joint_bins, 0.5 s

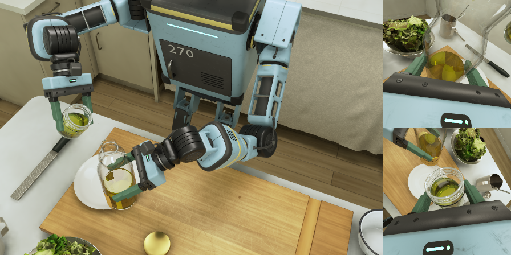R joints 100 38 -60 100 -106 81 -14, 573 -133 1213, 53 37 -76, 83 -37 41, 71. L joints 65 10 -28 89 -130 63 -14, 643 15 1131, 59 -70 -40, -77 -64 -2, 84. Torso joints 490. Camera 1013 375 1910, -60 -25 -76, -40 92 1

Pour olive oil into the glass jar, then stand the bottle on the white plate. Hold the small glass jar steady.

157 111 123 93 130 155 101 142 113 108 105 148 89 124 159 171 128
